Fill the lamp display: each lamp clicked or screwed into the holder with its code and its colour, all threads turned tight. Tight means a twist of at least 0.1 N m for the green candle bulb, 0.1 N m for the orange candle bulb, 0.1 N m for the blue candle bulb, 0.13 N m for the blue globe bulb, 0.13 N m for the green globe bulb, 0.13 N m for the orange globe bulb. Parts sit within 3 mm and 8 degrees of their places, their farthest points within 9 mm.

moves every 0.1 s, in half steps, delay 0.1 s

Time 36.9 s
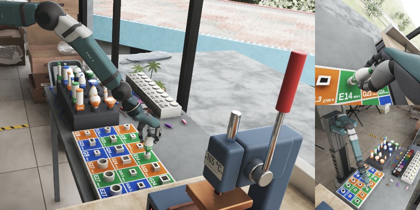C525 R509667523503600502599498488021t505521625i526569625m506545569e414555527

Rt498511500i503491499
Rt507513499i495488497
Rt511514499i493487497
Rt511507499i493490497
hold
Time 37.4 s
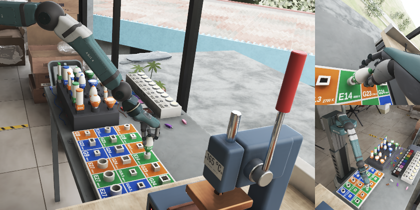C525 R509667523503600502599498488006t500532625i532560625m506545569e414555527

Rt511507499i492491496
Rt513508498i492491496
Rt513509498i491491496
Rt514510497i492490496
Rt513512497i492489496
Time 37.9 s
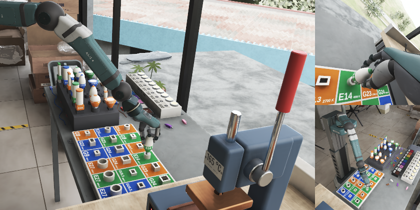C525 R509667523503600502599498488014t506526625i524565626m506545569e414555527

Rt512514496i494488496
Rt510515496
Rt504500499i498502500
Rt502497499i499505500
Rt501496500i499505500
